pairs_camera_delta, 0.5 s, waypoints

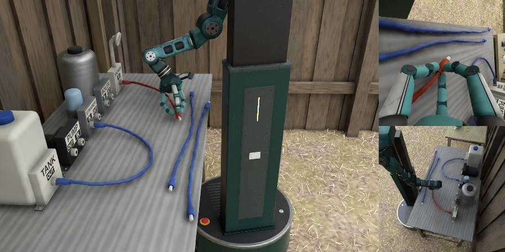R -49 -62 1414, 23 93 -28, -73 -2 -68, 14, tips 0 -15 150, 11 6 149, -15 9 150. Base. Camera 686, -3 -87 -49

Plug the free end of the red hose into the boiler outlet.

position x=-29 y=-27 z=-12 rotation rx=-9.0 ry=+8.6 rz=+11.5 grip=-13 thumb thumb_x=+0 thumb_y=+5 thumb_z=-2 index index_x=+2 index_y=+1 index_z=+1 middle middle_x=+5 middle_y=-7 middle_z=-4 | base forward=+0 left=+0 turn_left=+0.0
